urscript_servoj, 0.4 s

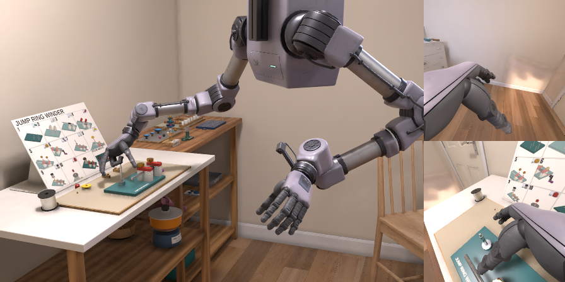R joints -2 43 88 74 -52 16, 471 -421 83, 0 65 -76, 96 -21 -18, 96, tips 15 -12 123, 26 105 124, 5 105 125, -11 40 66, -27 38 59. L joints -58 14 126 -68 -41 147, 243 364 164, 72 -6 -69, -24 -95 -17, 96, tips 15 12 123, 26 -105 124, 5 -106 125, -16 -106 122, -40 -102 103. Torso joints 622. Base. Camera 700 1389 619, -30 -92 -24, -95 31 -2
servoj([-0.0308, 0.7464, 1.5363, 1.2919, -0.9158, 0.2827]) # right
rq_move(0) # right
set_thumb([0.015, -0.012, 0.123]) # right
set_index([0.026, 0.105, 0.124]) # right
set_middle([0.005, 0.105, 0.125]) # right
set_ring([-0.011, 0.040, 0.066]) # right
set_little([-0.027, 0.038, 0.059]) # right
servoj([-1.0166, 0.2400, 2.1931, -1.1875, -0.7099, 2.5717]) # left
rq_move(0) # left
set_thumb([0.015, 0.012, 0.123]) # left
set_index([0.026, -0.105, 0.124]) # left
set_middle([0.005, -0.106, 0.125]) # left
set_ring([-0.016, -0.106, 0.122]) # left
set_little([-0.040, -0.102, 0.103]) # left
set_torso([0.622])
set_base([0.000, 0.000, 0.0000])

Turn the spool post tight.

servoj([-0.0575, 0.6943, 1.6520, 0.9825, -0.9653, 0.5286]) # right
rq_move(36) # right
set_thumb([0.015, -0.002, 0.124]) # right
set_index([0.025, 0.091, 0.125]) # right
set_middle([0.005, 0.095, 0.125]) # right
set_little([-0.027, 0.038, 0.060]) # right
servoj([-1.0164, 0.2413, 2.1933, -1.1865, -0.7108, 2.5717]) # left
